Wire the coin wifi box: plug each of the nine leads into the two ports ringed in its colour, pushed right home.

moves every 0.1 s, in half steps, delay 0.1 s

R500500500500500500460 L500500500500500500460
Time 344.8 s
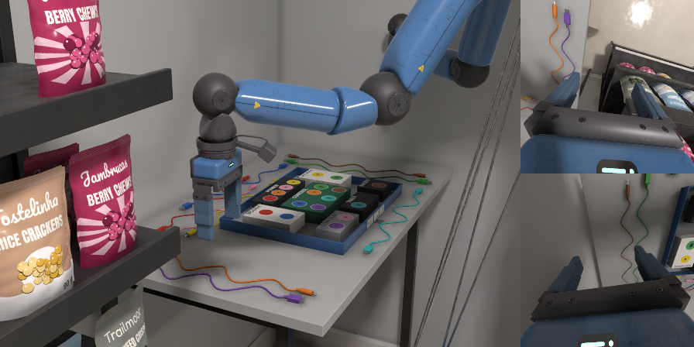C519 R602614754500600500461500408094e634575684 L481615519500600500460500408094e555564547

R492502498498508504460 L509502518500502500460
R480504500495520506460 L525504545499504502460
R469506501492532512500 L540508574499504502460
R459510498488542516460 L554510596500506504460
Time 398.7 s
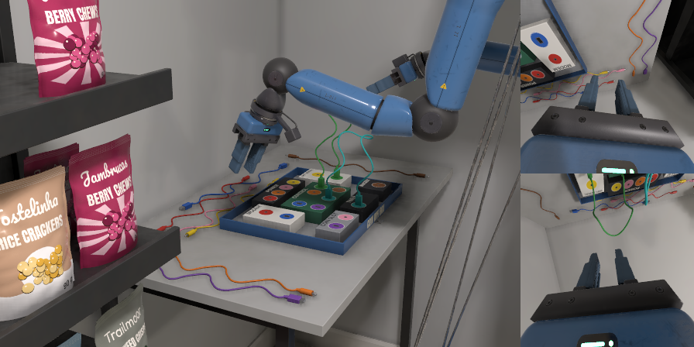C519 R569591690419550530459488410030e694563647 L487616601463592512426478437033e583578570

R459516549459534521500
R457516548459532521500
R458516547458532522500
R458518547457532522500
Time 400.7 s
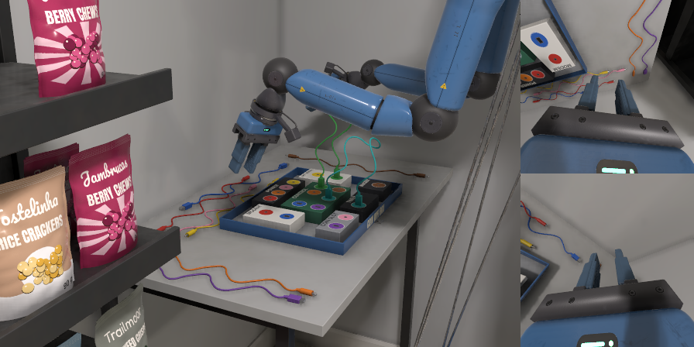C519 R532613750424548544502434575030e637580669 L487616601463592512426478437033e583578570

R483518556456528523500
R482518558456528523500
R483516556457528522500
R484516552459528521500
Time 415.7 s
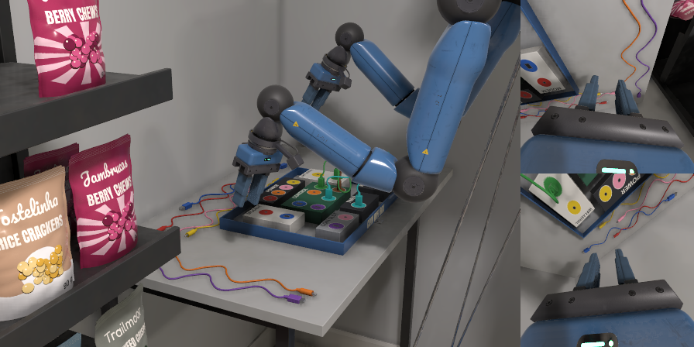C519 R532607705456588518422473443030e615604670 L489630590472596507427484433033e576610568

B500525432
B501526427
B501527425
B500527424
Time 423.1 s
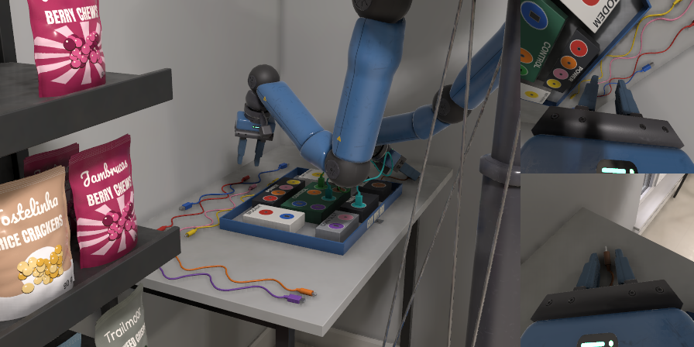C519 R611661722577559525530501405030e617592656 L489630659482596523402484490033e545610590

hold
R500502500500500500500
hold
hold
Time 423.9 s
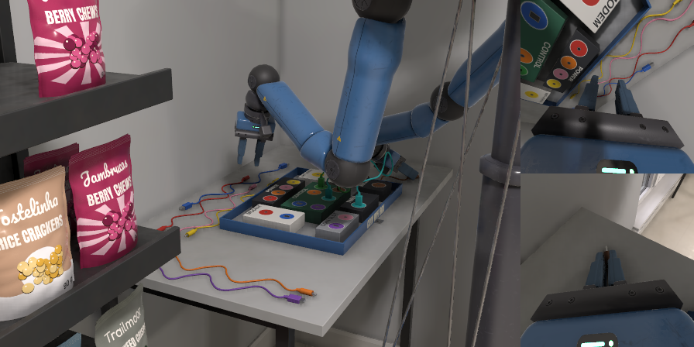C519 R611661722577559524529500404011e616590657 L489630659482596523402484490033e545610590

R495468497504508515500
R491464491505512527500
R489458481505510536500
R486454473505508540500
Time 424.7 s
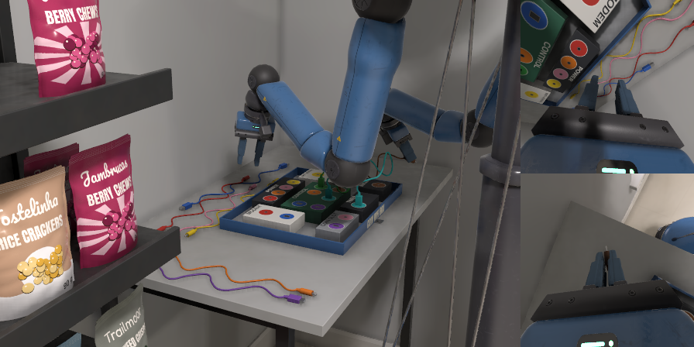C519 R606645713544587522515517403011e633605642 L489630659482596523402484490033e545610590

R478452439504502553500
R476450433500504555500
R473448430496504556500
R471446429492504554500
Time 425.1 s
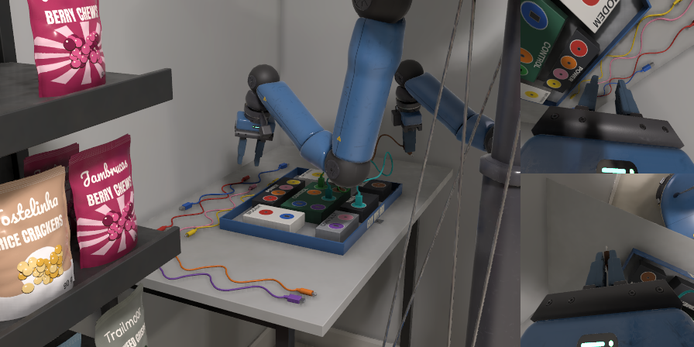C519 R601634700506597525504525403011e645610630 L489630659482596523402484490033e545610590

R466458431488504554500
R457474436486502553500
R443506453483502550500
R426542474481502544500
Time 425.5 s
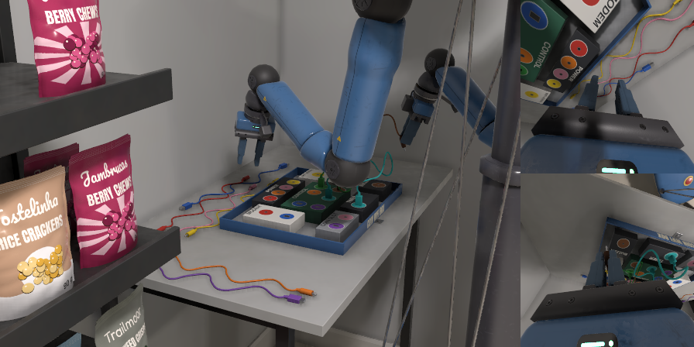C519 R594624684467593518493517402011e654611619 L489630659482596523402484490033e545610590

R434566491484504534500
R455578501488506525500
R476572504492506516500
R493556501495502506500
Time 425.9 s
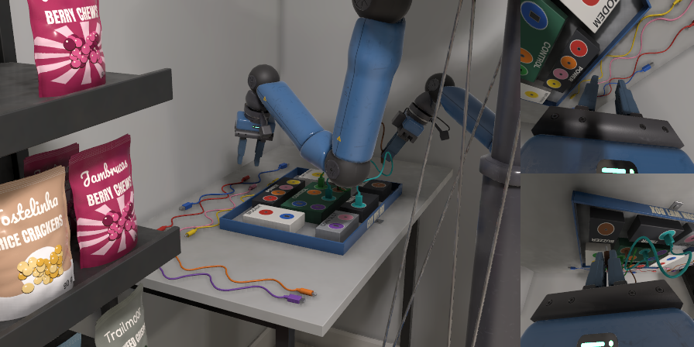C519 R581635681446584510488504401011e658612614 L489630659482596523402484490033e545610590

R500532500
hold
hold
hold
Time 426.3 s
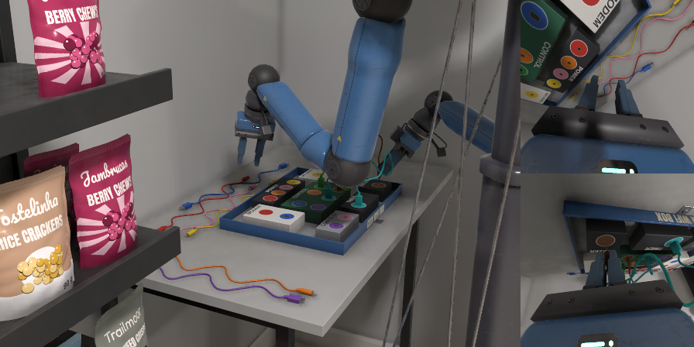C519 R580645681442581508486500401011e659611612 L489630659482596523402484490033e545610590

hold
R500500500
hold
R500500500
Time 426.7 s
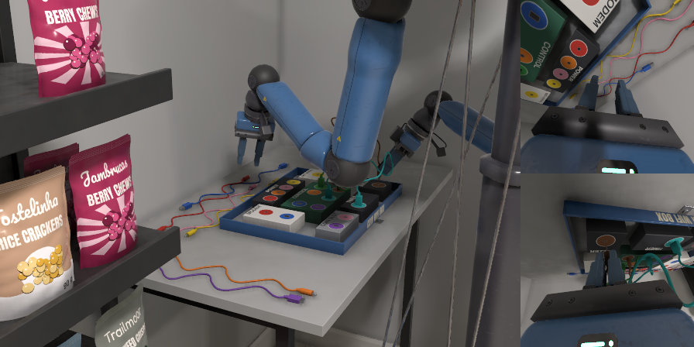C519 R580645681442581508486500401011e659611612 L489630659482596523402484490033e545610590

R500506500
R500516500502502501500
R501518498
R501514498
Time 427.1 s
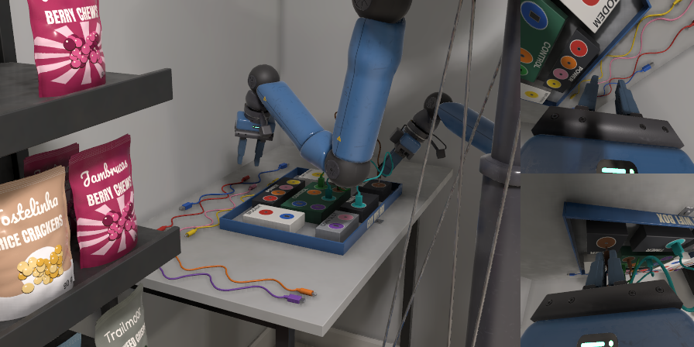C519 R579646681442581509486501401011e659611612 L489630659482596523402484490033e545610590

R501512498
R502512501498500499500
R502510501
hold
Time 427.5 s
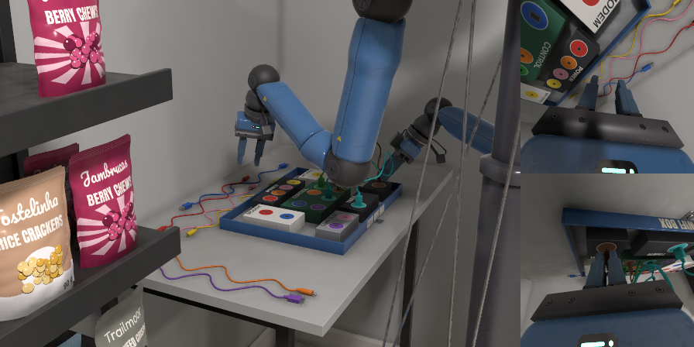C519 R580649681441581509486500401011e660611611 L489630659482596523402484490033e545610590

R503506499501500498500
hold
hold
R503512499
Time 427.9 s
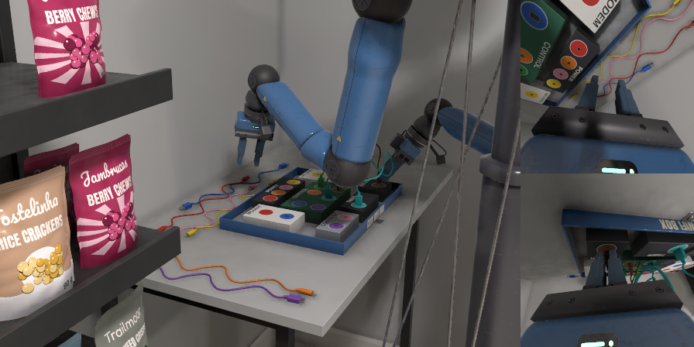C519 R580649681441580509486500401011e660611611 L489630659482596523402484490033e545610590

R503524499498500495500
R504526500
R504524500
hold
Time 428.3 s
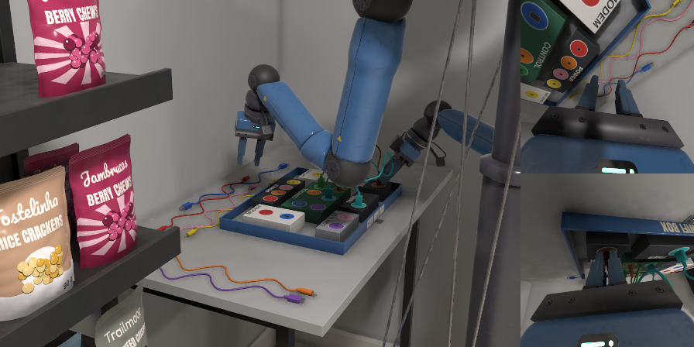C519 R580651681441580509486500401011e660611611 L489630659482596523402483490033e545610590

hold
R504516500
R503508499498500495500
R503502499
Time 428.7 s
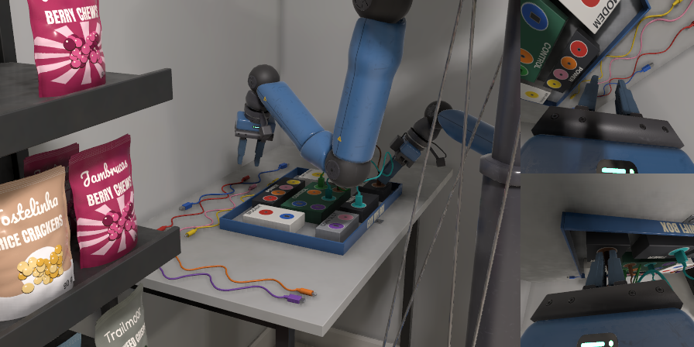C519 R580651681441580509486501401011e660611611 L489630659482596523402484490033e545610590

R503498499499500497500
hold
R502498501
hold
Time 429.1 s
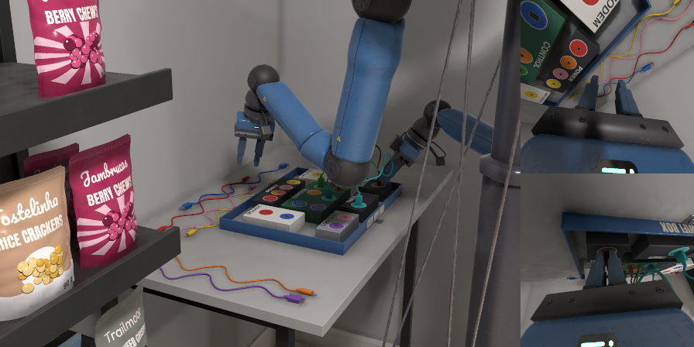C519 R580651681442581508486500401011e660612611 L489630659482596522402484490033e545610590

hold
R500500500
R500500500500500500514
hold
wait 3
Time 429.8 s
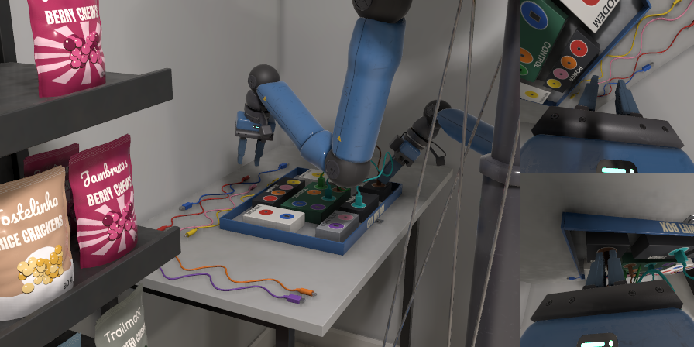C519 R580651681442581508486500401015e660611612 L489630659482596523402484490033e545610590

hold
R502498501 L501498503501498498497
R512484499 L502496514503490493500
R524466496 L503494530505480485500
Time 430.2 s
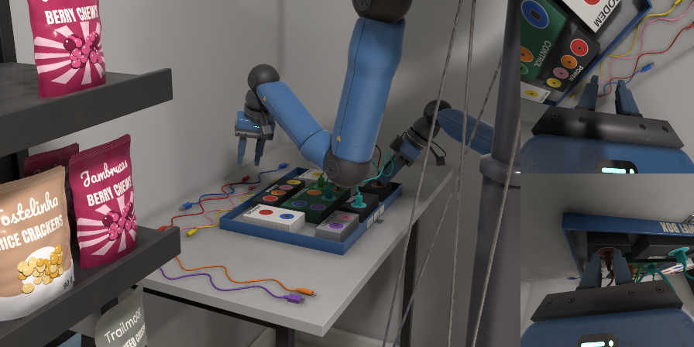C519 R580651681442581508486500401025e660611612 L489630659482596523402484489033e545610591

R542448495500502500500 L507492545509470476500
R556432498501504498500 L513488557510462469500
R571422505499510497500 L515486562511460468500
R582418510500516496500 L516486565509458467500
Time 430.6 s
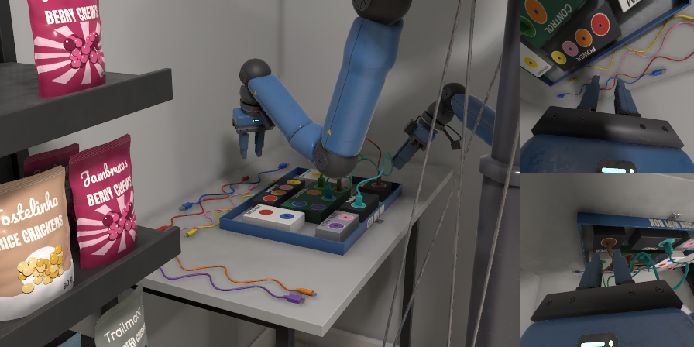C519 R591637681443582510483501401025e661611608 L491628671495596526407505464030e539607598

R586416505499520493500 L519488564507458466500
R583416502496524489507 L520488565508458464500
R584426513498526490500 L521490563508458464500
R584444533502528492500 L521492563505458465500
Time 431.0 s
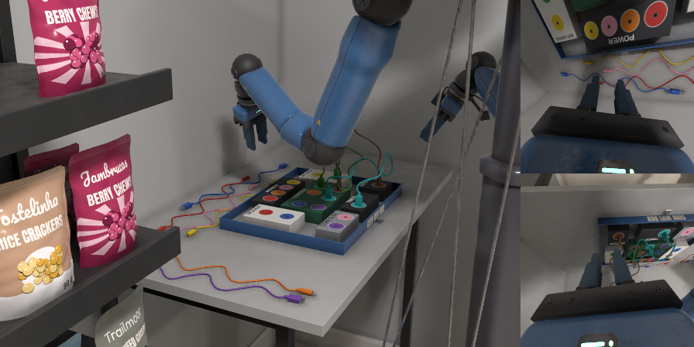C519 R609619682450585518467501405025e660611606 L496626685512594533428531437030e533603607

R574480564502526490500 L524494562504458464500
R559518590503522488500 L524494562504458464500
R535552598502520486500 L524498558503458461500
R514572597501520483500 L524502553501460461500
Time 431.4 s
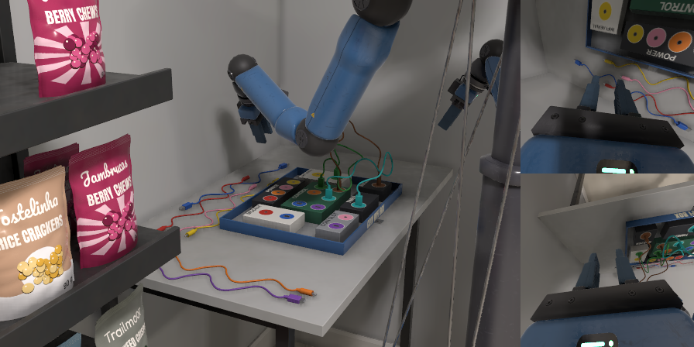C519 R623616694459587527453505412032e657612614 L500624698523589540458546422030e530599613

R502580594502520481500 L522510543500460462500
R497580591505520480500 L520518532498460462500
R495578586504518482500 L518526524498462462500
R494574579503518484500 L512532517496462461500
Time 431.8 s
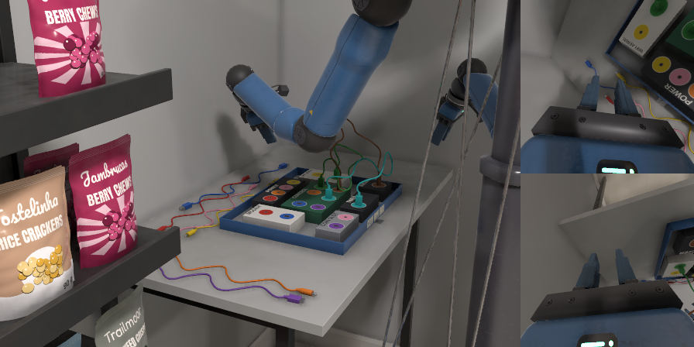C519 R625635718477591534440514421032e655611624 L506628708536579550505552415030e529598615

R497560563504514486500 L508536511495462458500
R498544546505510489500 L507538508495462458500
R497524525 L505540504495464460500
R498506508 L501542503495464460500
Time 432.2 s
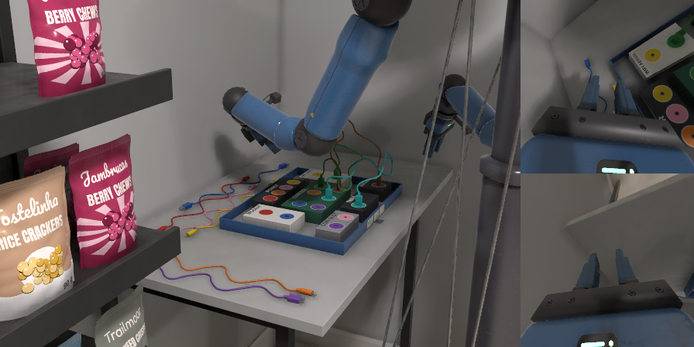C519 R624647730489592537435522427032e652610632 L508636711544568559544540420030e529599613

L499542502495464460500
L496542503495464460500
L496540503496464463500
L498538504494468466500
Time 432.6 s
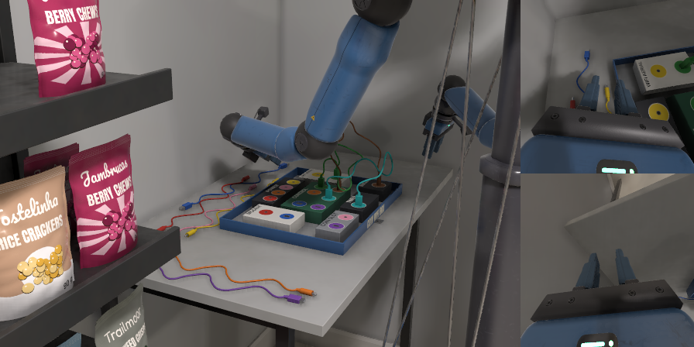C519 R624647730489592538435522428032e652610633 L507646712546556569574518435030e530600610

L496530503496476471500
L497520501497482479500
L498510499498490490500
hold
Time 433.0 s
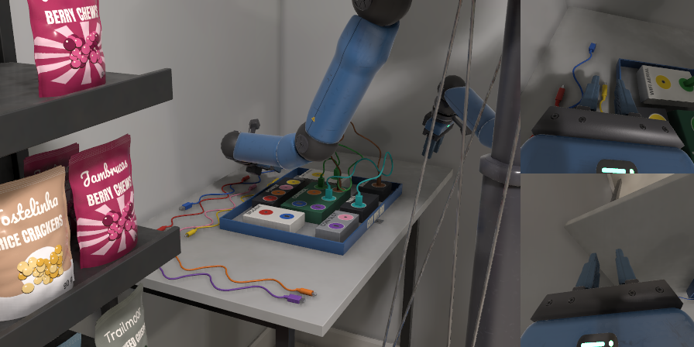C519 R624647730489592538435522428032e652610633 L507652712544550575586500449030e530601609

hold
L500500500500500500500
hold
L502500501
L503510504
L502522505
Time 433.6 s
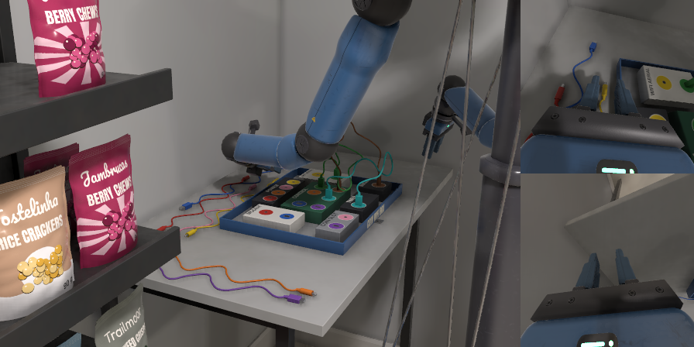C519 R624647730489592538435522428032e652610633 L507652712544550575586500450030e530601609

L502528510500498500500
L501530512
L502528505
L501520503
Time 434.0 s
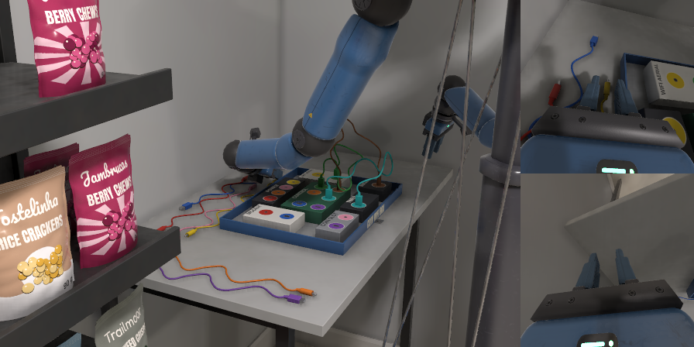C519 R624647730489592538435522428032e652610633 L507659714543550575587500450030e528599612

L502514501
L500508500
hold
L500502500
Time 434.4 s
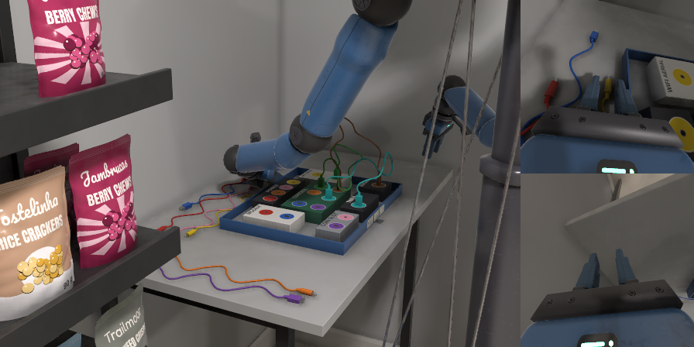C519 R624647730489592538435522428032e652610633 L507661715543550575587500450030e527598614

hold
L500502500500500500470
hold
hold
hold
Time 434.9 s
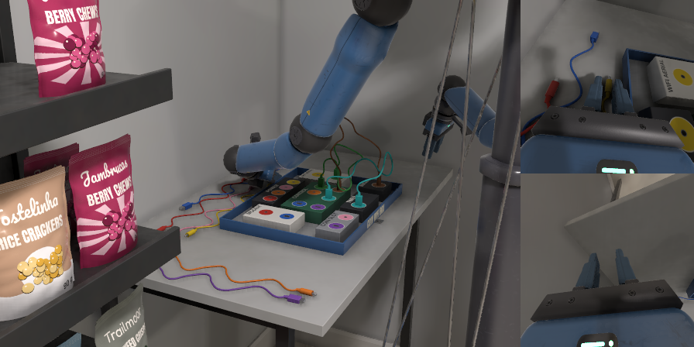C519 R624647730489592538435522428032e652610633 L507661715543550575587500450022e527598614

hold
hold
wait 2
L502484496498502504500
L501468494495508511500
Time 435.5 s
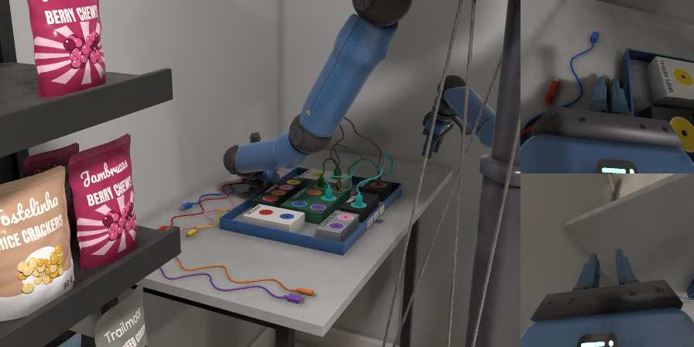C519 R624647730489592538435522428032e652610633 L507661714543550575587500450011e527598614

L499458493490518522500
L497454488484524534500
L495448482480526542500
L499444479479526545500
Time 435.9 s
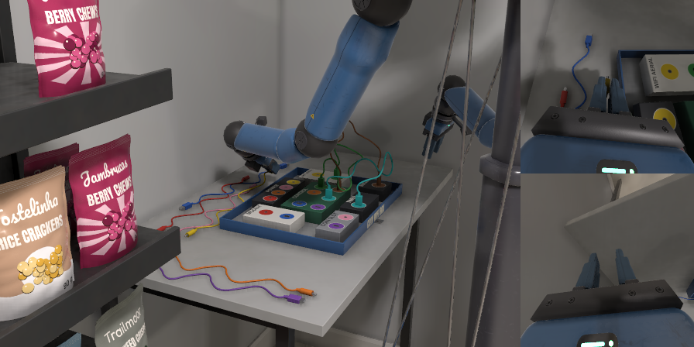C519 R624647730489592538435522428032e652610633 L507652712541565564578512438011e530600612

L501440478475526548500
L505438476475526548500
L509438476475524548500
L513442473474522550500
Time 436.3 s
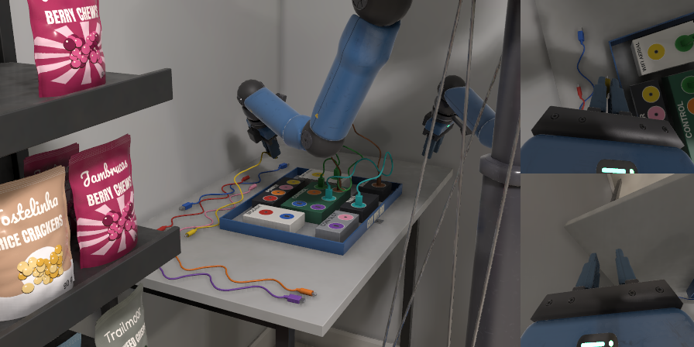C519 R624647730489592538435522428032e652610633 L507638707523587544557525421011e533600613

L517446468473522549500
L522454466471522548500
L528462464471522548500
L531476462472522546500
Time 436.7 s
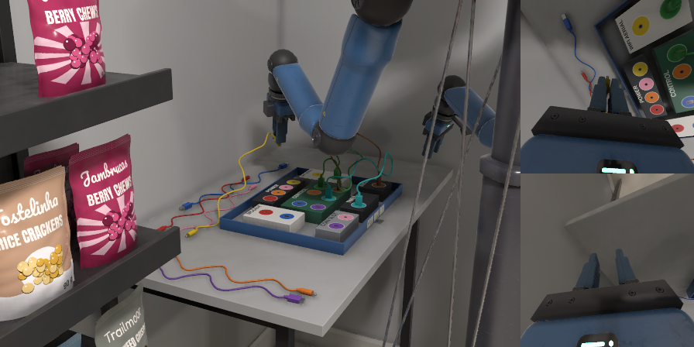C519 R624647730489592538435522428032e652610633 L511627700493597523533524409011e540600617

L540512457470522545500
L545546455466522544500
L536572462468520540500
L524584472474518532500
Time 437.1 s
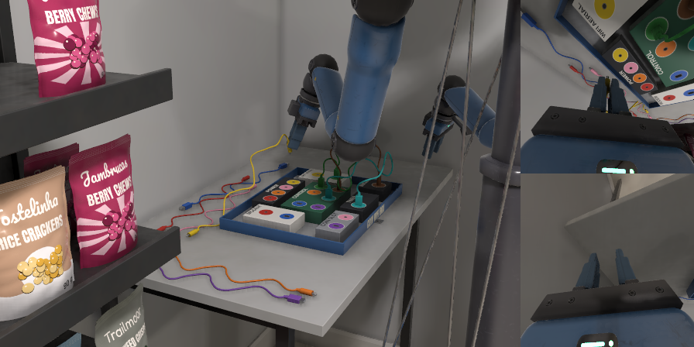C519 R624647730489592538435522428032e652610633 L520632691462592504511509401011e551603614

L514574484484512519500
L505552494494504508500
L501526498
hold
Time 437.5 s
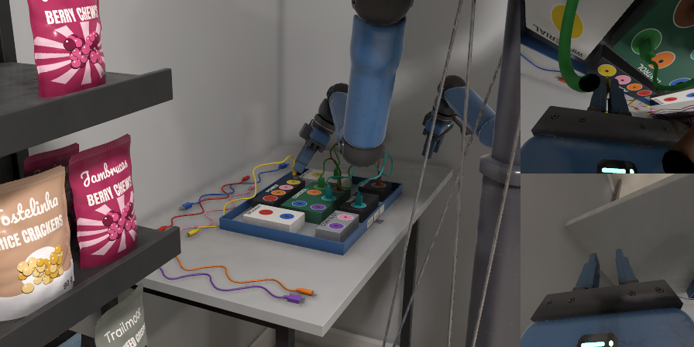C519 R624647730489592538435522428032e652610633 L522646687450587498504499400011e555605610

L501500498
hold
hold
hold
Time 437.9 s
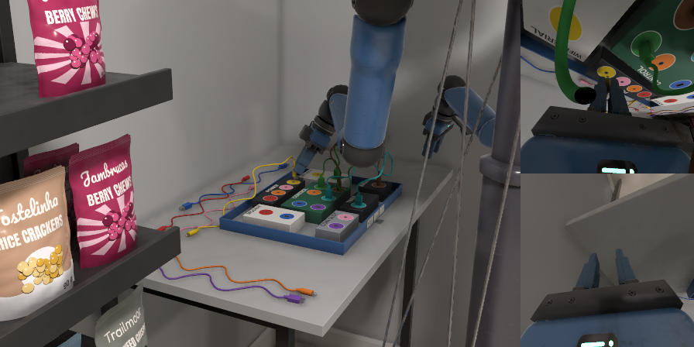C519 R624647730489592538435522428032e652610633 L522646687450587498504500400011e555605609

hold
L498506504
L497514505
L498514504501502498500
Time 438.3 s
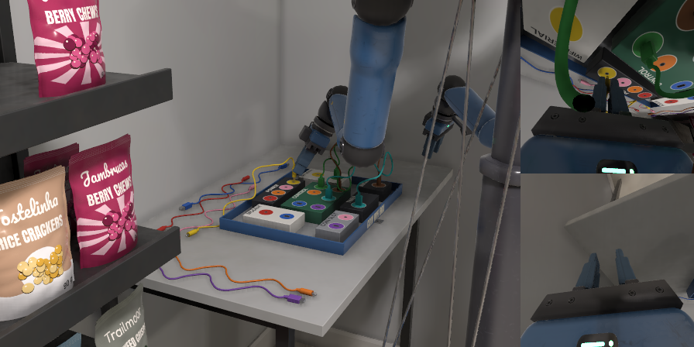C519 R624647730489592538435522428032e652610633 L522648688450587498504500400011e555605610

L501512503
L500512500
L501514498
L501512498501500498500
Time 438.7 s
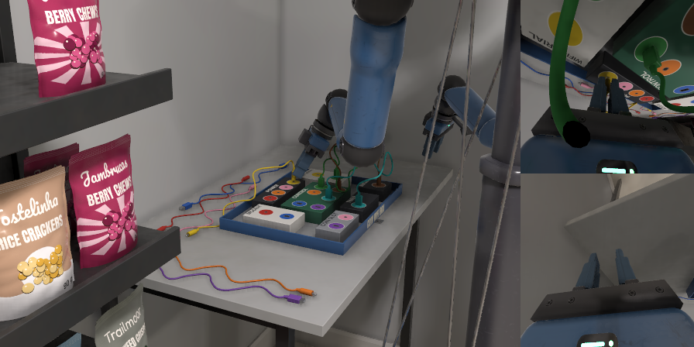C519 R624647730489592538435522428032e652610633 L522650688451587499503500400011e555605610

hold
hold
L503518499
L503524499
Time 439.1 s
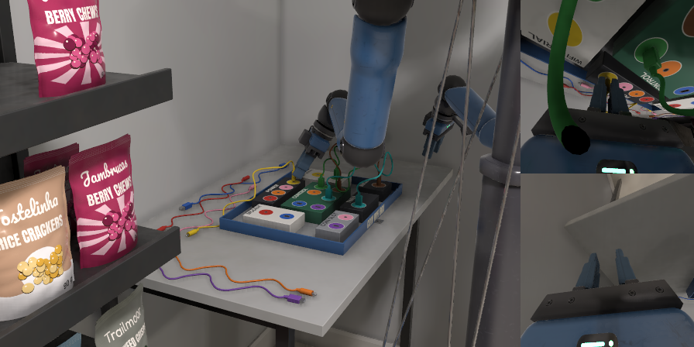C519 R624647730489592538435522428032e652610633 L522650688450587499503501400011e555605609

L503524499498500495500
L503524499
hold
hold
